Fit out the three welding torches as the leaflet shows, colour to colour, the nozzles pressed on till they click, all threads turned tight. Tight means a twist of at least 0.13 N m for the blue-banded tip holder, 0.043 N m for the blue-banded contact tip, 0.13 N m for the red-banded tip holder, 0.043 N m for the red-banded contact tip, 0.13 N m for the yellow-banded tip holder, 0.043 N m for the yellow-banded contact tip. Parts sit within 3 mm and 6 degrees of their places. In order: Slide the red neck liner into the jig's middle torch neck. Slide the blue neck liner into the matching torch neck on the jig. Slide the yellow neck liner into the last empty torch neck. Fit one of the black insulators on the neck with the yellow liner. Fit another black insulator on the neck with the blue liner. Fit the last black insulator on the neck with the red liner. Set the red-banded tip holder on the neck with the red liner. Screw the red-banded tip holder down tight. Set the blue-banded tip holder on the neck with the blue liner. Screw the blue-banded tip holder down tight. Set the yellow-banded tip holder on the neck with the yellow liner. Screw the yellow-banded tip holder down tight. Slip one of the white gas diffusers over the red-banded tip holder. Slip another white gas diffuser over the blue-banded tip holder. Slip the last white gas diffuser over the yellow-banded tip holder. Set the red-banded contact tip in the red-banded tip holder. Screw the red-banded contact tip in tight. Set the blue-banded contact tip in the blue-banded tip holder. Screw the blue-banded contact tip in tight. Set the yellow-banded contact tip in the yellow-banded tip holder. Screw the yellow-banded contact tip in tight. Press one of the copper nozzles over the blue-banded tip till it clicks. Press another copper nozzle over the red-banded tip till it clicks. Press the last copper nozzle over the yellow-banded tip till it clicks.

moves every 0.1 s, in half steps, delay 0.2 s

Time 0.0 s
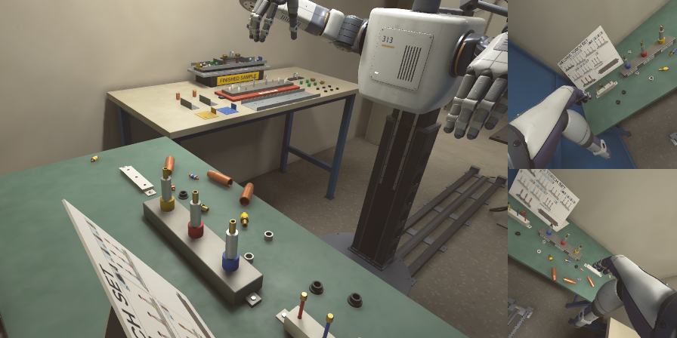C529 R516528476500600500425500434096t515488623i521606624m504606625r487607622l472604602e502508564 L590543382500600500575500566096t515512623i521394624m504394625r487393622l472396602e676542396

hold
L502504506
L504510516
L507520534
L511530554
L516542576
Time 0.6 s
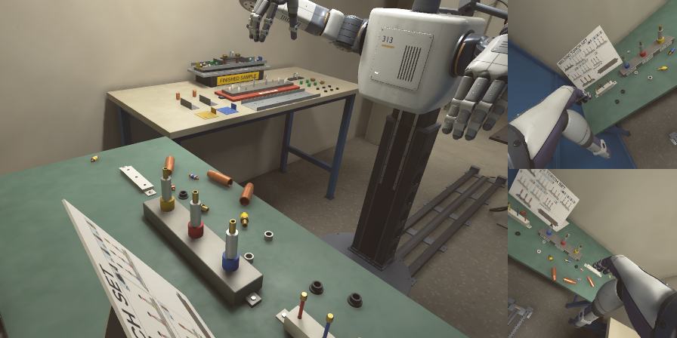C529 R516528476500600500425500434096t515488623i521606624m504606625r487607622l472604602e502508564 L590544384500600500575500566096t515512623i521394624m504394625r487393622l472396602e677542396

L520552592
L520554594
L518546582
L511534562
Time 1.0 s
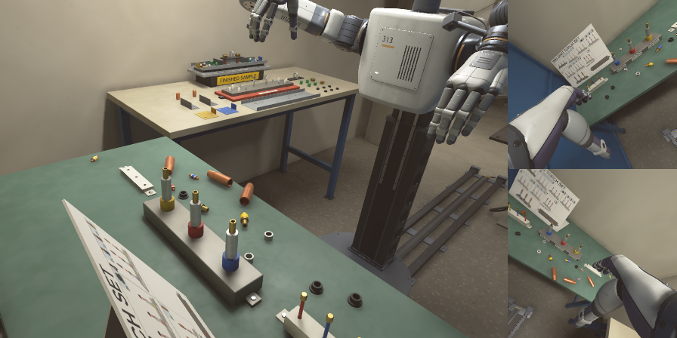C529 R516528476500600500425500434096t515488623i521606624m504606625r487607622l472604602e502508564 L594553400500600500575500566096t515512623i521394624m504394625r487393622l472396602e682544398

L507524542
L504514522
hold
hold
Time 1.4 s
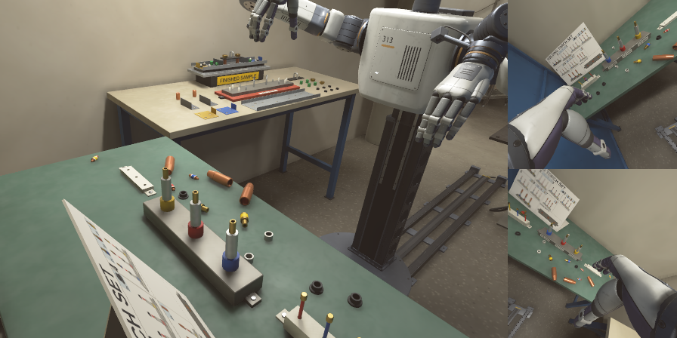C529 R516528476500600500425500434096t515488623i521606624m504606625r487607622l472604602e502508564 L596560412500600500575500566096t515512623i521394624m504394625r487393622l472396602e685546399

hold
hold
R502502498498500498500
R508504494496500492500
R518508490494500486500
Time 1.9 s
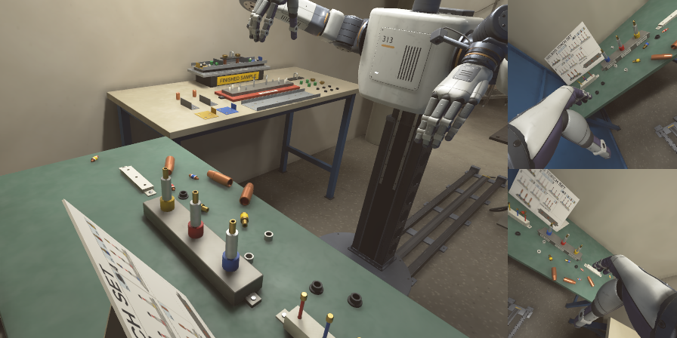C529 R516528476500600500425500434096t515488623i521606624m504606625r487607622l472604602e502508564 L596560412500600500575500566096t515512623i521394624m504394625r487393622l472396602e685546399

R526512485490502478500e498508502
R536514481485504470500e498508506
R544516477483504462500e496514508
R554514475481506452500e496518504
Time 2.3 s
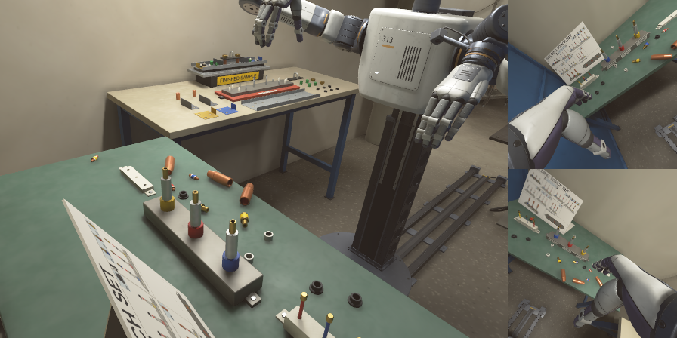C529 R521530473512599494425505434096t515488623i521606624m504606625r487607622l472604602e502509564 L596560412500600500575500566096t515512623i521394624m504394625r487393622l472396602e685546399

R561510473481508442500e494524506
R569502471479512434500e494526508
R573492471480516424500e494528510
R575480472482522414500e494530514
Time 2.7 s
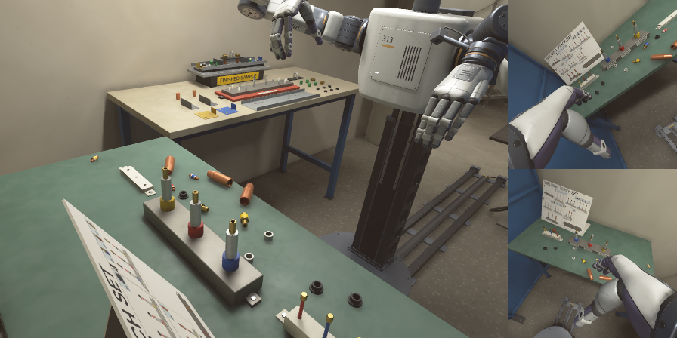C529 R534532467544588481427523436096t515488623i521606624m504606625r487607622l472604602e501513565 L596560412500600500575500566096t515512623i521394624m504394625r487393622l472396602e685546399

R569466473486524406500e494532514
R564454475490528396500e494536516
R548440477494530388500e496536516
R530428479500532380500e496538520
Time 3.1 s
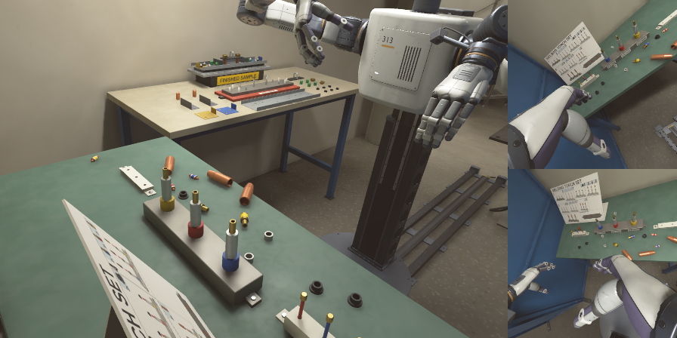C529 R550525461581545462442557442096t515488623i521606624m504606625r487607622l472604602e500518567 L596560412500600500575500566096t515512623i521394624m504394625r487393622l472396602e685546399

R508420480505534372500e498536518
R484416482511534366500e498536524
R456418485513532362500e501534526
R432426489515530358500e502532524
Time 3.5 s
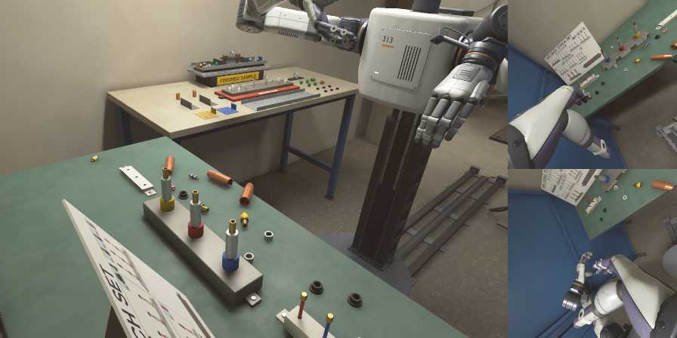C529 R555508455577473442494587451096t515488623i521606624m504606625r487607622l472604602e499525570 L596560412500600500575500566096t515512623i521394624m504394625r487393622l472396602e685546399

R410440494517528356500e503534526
R394456502517524356500e503526532
R386478510515524358500
R382500516515524360500
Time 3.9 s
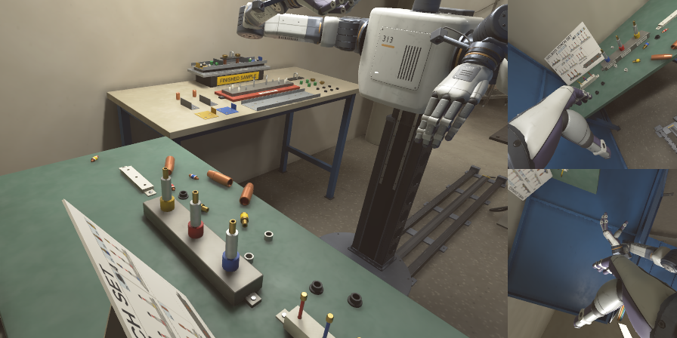C529 R538492453511434426564562454096t515488623i521606624m504606625r487607622l472604602e499531576 L596560412500600500575500566096t515512623i521394624m504394625r488393622l472396602e685546399

R386520524513524364500
R395542532511526368500e509510538
R407562538511528372500e511502534
R423578546512530380500e511502536
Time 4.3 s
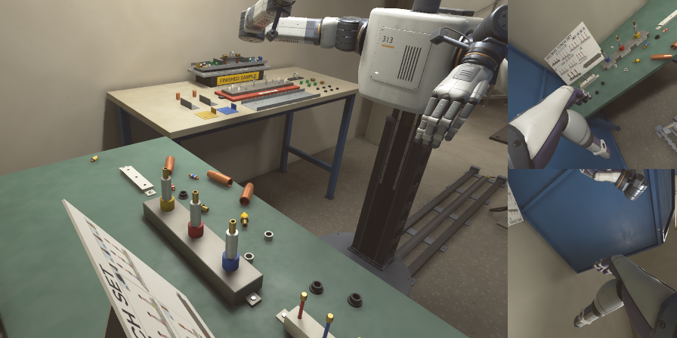C529 R512494457444466424582489444096t515488623i521606624m504606625r487607622l472604602e501535582 L596560412500600500575500566096t515512623i521394624m504394625r487393622l472396602e685546399

R441592551514532386500e511502532
R459602557516534392500e511502530
R473604563516536398500
R489604568518538408500
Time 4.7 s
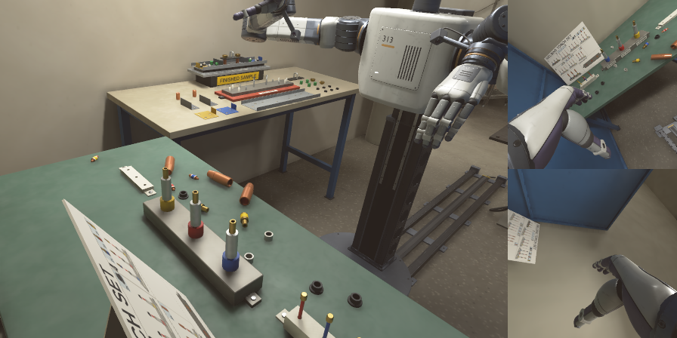C529 R496513467427531439536441427096t515488623i521606624m504606625r487607622l472604602e503536590 L596560412500600500575500566096t515512623i521394624m504394625r487393622l472396602e685546399

R503602572518538416500
R515594574521538426500
R523586572521536434500
R529576569523534442500
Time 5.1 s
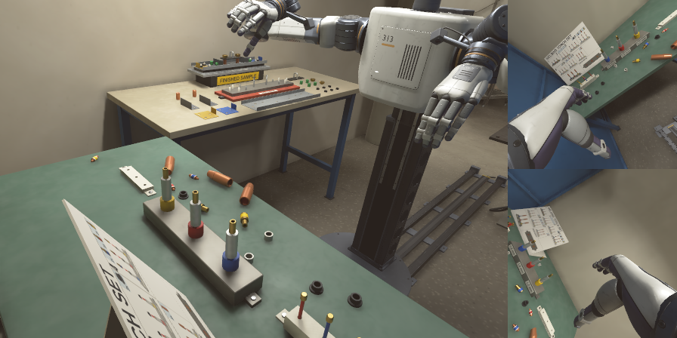C529 R496536482450578462477446419096t515488623i521606624m504606625r487607622l472604602e505536596 L596560412500600500575500566096t515512623i521394624m504394625r487393622l472396602e686545399

R529564567523532450500
R531552563521530458500
R529542557519526466500
R527534549517522472500
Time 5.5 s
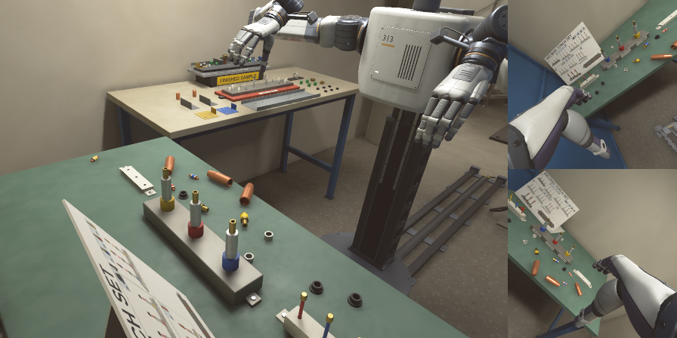C529 R503552497479596484441475423096t515488623i521606624m504606625r487607622l472604602e508536601 L596560412500600500575500566096t515512623i521394624m504394625r487393622l472396602e686545399

R523526542516518478500
R517518532512514484500e502504502
R512512522510510490500e498506502
R506508512506504494500e500502500
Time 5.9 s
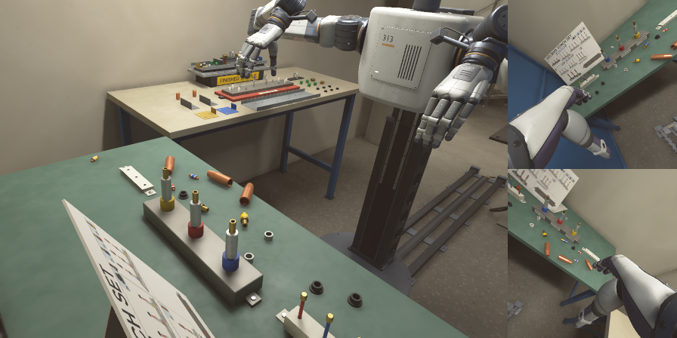C529 R509559507496600497427495432096t515488623i521606624m504606625r487607622l472604602e509535604 L596560412500600500575500566096t515512623i521394624m504394625r487393622l472396602e686545399

R502502504e500500498
hold
hold
hold
B504500500
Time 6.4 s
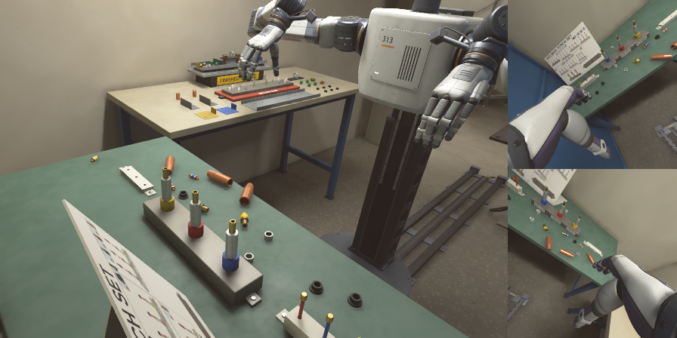C529 R510560510500600500425500434096t515488623i521606624m504606625r487607622l472604602e509536604 L596560412500600500575500566096t515512623i521394624m504394625r487393622l472396602e685546399

B514500500
B527500500
L494504496 B540501500
B551501499
B560501499
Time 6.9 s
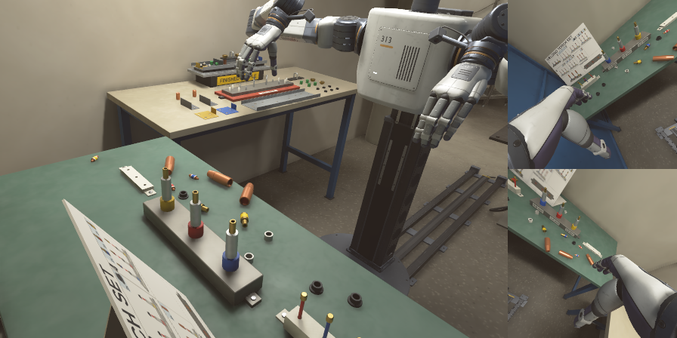C529 R507560507500600500425499434096t515488623i521606624m504606625r487607622l472604602e505536601 L593560409500600500575500566096t515512623i521394624m504394625r487393622l472396602e681546395

B565501499
B567501500
B567501500
B563501500
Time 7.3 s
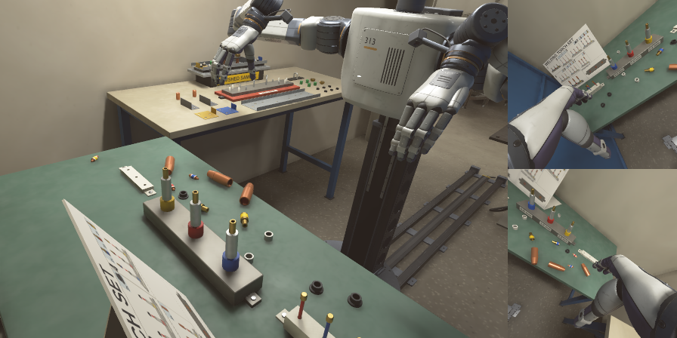C529 R489560491500600500425500434096t515488623i521606624m504606625r487607622l472604602e488536585 L575560393500600500575500566096t515512623i521394624m504394625r487393622l472396602e664546380

B558501499
B550501499
L502498502 B539501500
B526500500
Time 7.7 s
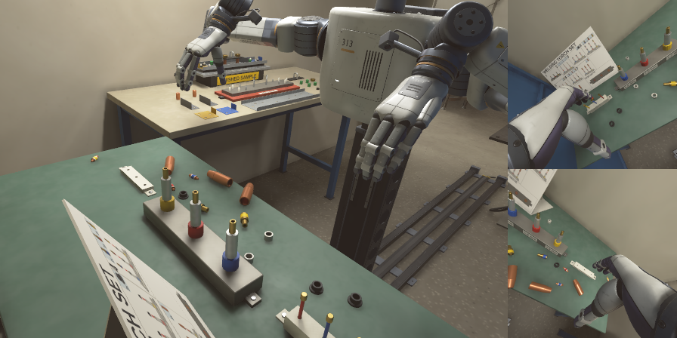C529 R469560473500600500425500434096t515488623i521606624m504606625r487607622l472604602e469536568 L555560375500600500575500566096t515512623i521394624m504394625r487393622l472396602e644546362

B513500500
hold
hold
hold
